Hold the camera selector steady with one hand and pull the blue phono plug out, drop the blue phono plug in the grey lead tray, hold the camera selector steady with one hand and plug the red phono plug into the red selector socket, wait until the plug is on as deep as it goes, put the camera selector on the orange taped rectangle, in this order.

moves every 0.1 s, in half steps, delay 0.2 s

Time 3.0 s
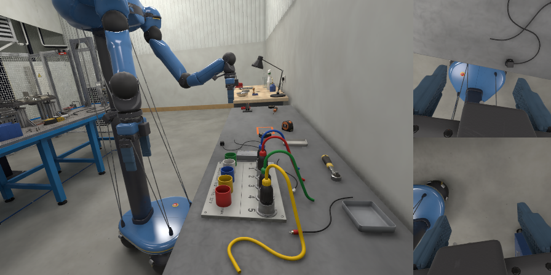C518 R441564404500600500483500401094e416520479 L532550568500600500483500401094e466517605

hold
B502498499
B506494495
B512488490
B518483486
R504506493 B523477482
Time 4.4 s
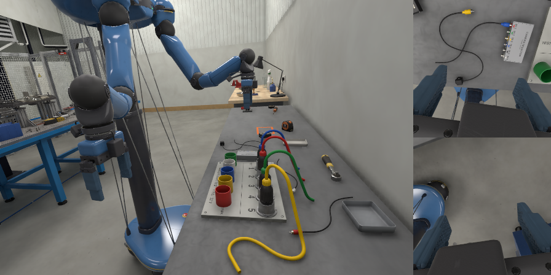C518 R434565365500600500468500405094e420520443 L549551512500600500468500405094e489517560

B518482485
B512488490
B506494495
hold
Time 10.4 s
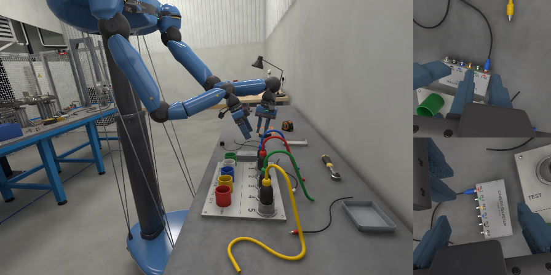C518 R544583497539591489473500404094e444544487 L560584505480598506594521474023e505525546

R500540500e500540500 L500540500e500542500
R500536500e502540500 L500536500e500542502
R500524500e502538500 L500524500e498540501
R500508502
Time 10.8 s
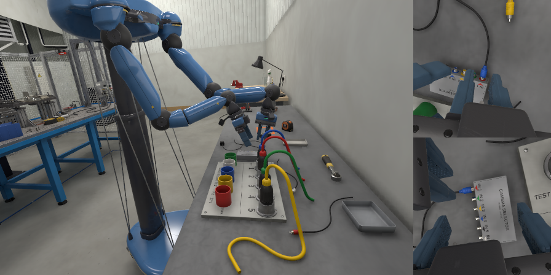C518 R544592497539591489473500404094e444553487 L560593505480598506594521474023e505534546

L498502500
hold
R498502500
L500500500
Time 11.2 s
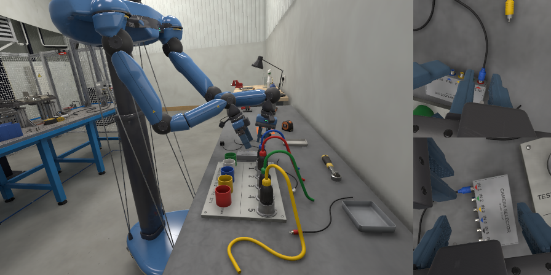C518 R544593498539591489473500404094e444555487 L560594505480598506594521474023e505536546

R500502498 L500504500
R499510494 L499516496
R498522489 L496532493
R500536484 L492544492
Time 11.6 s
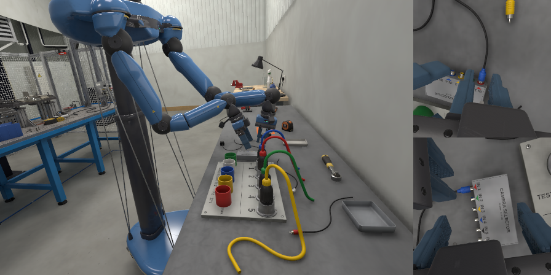C518 R544594497539591489473500404094e444555487 L560596504480598506594521474023e505536546

R499544479498500500500 L489548495
R499544485 L492538498
R499536496 L496524501
R498528500 L498512501
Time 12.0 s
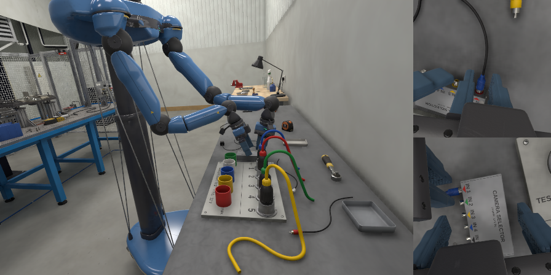C518 R544602493539591489473499404094e443556486 L558605503480598506594521474023e505536545

R498518501
R500508502
R500502500
hold
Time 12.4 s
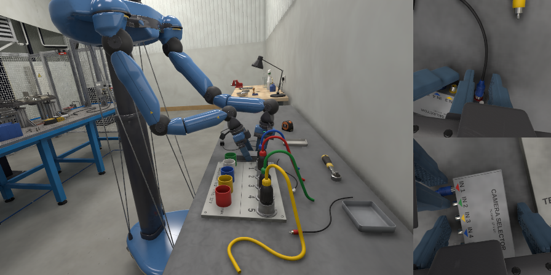C518 R544607493539591489473499404094e442556486 L558607503480598506594521474023e505536545

hold
R500498500500500500460 L500500500498500500477
R500500502500500500460
R500500502500500500460
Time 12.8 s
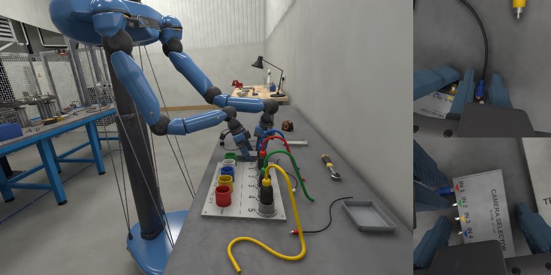C518 R544607493539591489473499404094e442556486 L558607503480598505594521474023e505536546

L500498500
R500498500500500500471
hold
hold
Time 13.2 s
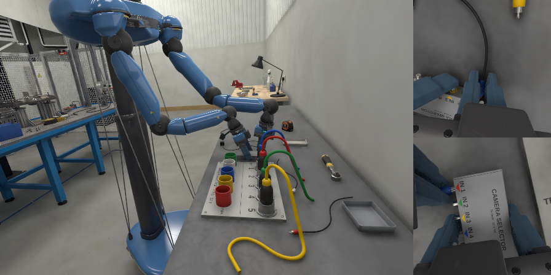C518 R544607494539591489473499404069e442556486 L558607503480598505594521474011e505537546

hold
R499500498500502500500 L501500504502498499500
R499500496 L501500506
R499500494498504501500 L502500509502500499500
R497500493498506501500 L503500513504500499500
L504500517
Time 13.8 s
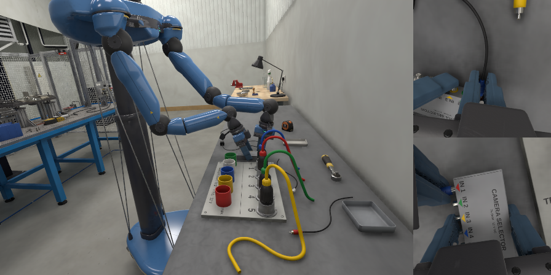C518 R544607494539591489474500404069e442556486 L558607503480598505595520475011e504537546

L505500522
L505500524502500500500
R499500498500500500500 L504500519
R501500502 L504500517498500500500
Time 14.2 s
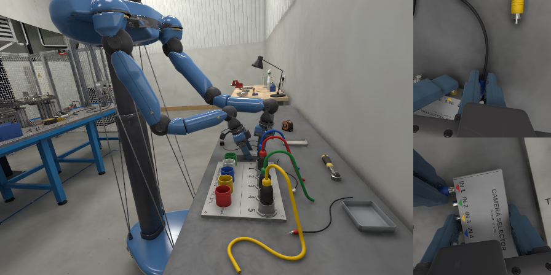C518 R544607493538591488472499404069e442556486 L559607506481598506595520475011e504538547

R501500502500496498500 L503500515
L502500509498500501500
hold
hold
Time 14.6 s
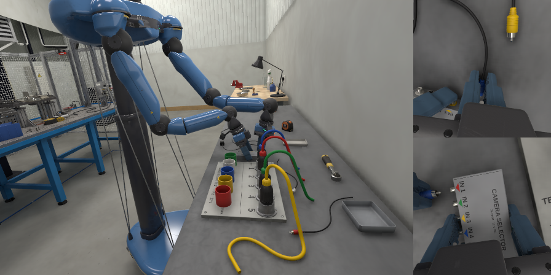C518 R544607493539591489473499404069e442556486 L559607510481598505595520475011e504539549

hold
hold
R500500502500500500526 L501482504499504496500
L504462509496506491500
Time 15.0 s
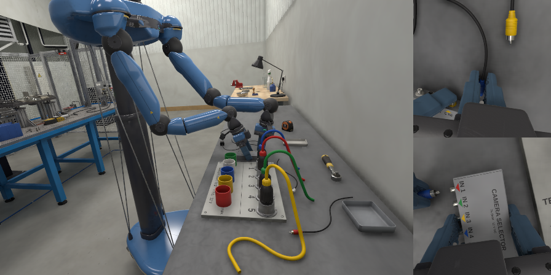C518 R544607493539591489474499404069e442556486 L559607510480598505594521474011e504539549

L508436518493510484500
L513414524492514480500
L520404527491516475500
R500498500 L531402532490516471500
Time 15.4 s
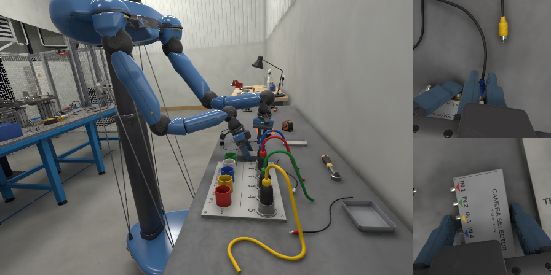C518 R544607493539591489474499404094e442556486 L561593513492600501594508467012e498544554

R498486500 L545406535491516469500
R494470501 L557412536492518471500
R482448500500500498500 L567420536496518474500
R467430499 L575426538497518477500
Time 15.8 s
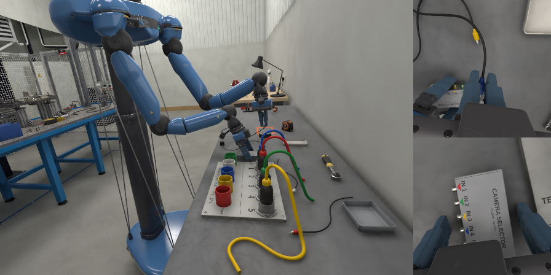C518 R543604493539591489474499404094e442556486 L571573520514599493588485455011e498546558

R451426497499500496500 L579430539498516475500
R438432494497500493500 L579432539498514473500
R432434492497500493500 L579432539498514473500
R430434492497500493500 L576436536498514475500
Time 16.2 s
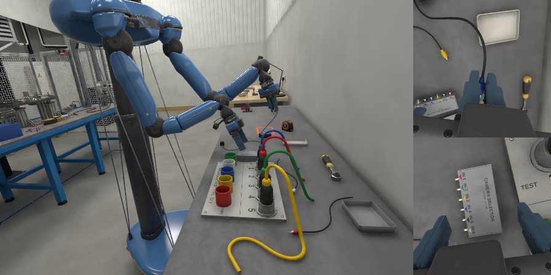C518 R533588493543590488474500403094e433559485 L588557529531594488577468445011e506542561

R434436491497502493500 L557452528499512479500
R440442492497502493500 L537470517499506485500
R454456493 L517486508
R470472495499500498500 L506494501500500498500
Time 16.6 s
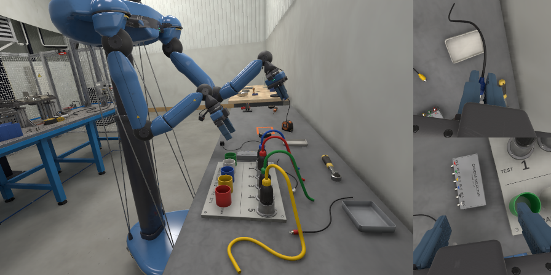C518 R519574491548587487473500404094e422560483 L601547535543589484567457439011e511538564

R486488497
hold
hold
hold
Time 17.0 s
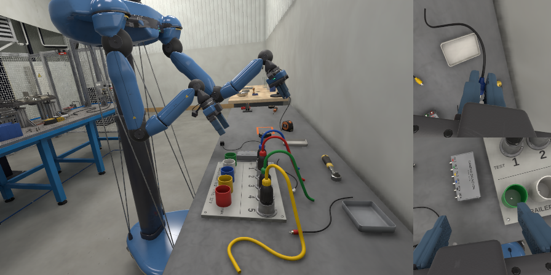C518 R515571490549586486473500404094e419561482 L602546535544588484566456439011e512538564

hold
hold
hold
hold
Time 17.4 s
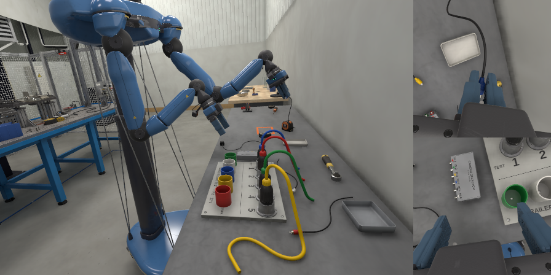C518 R515571490548586486473500404094e420560482 L602546535544588484566456439011e512538564

hold
hold
hold
hold
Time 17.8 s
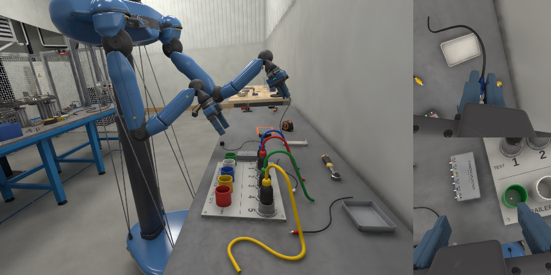C518 R515571490548586486473500404094e420560482 L602546535544588484566456439011e512538564

hold
hold
hold
hold
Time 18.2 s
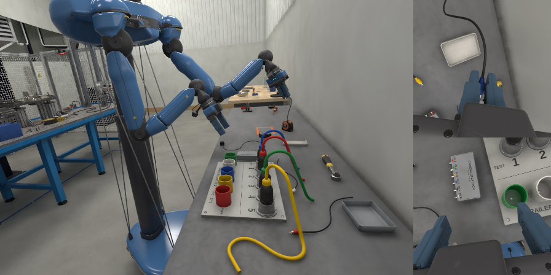C518 R515571490548586486473500404094e420560482 L602546535544588484566456439011e512538564

hold
hold
B500499500
B502496500
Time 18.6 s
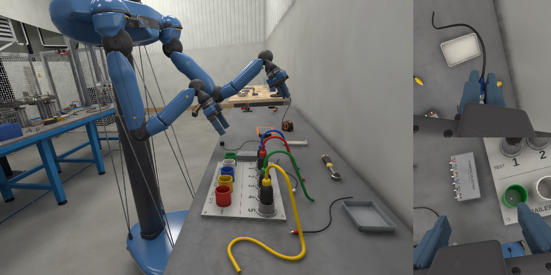C518 R515571490548586486473500404094e420560482 L602546535544588484566456439011e512538564

B504489500
L499500498 B506481500
B508473500
R497500493 L498498491 B511467500
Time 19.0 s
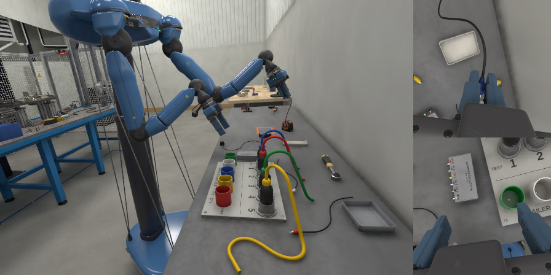C518 R515571487548586486473499404094e419560477 L601546532544588484566456440011e511538559

B513461501
B515455501
B516449501
B518445501
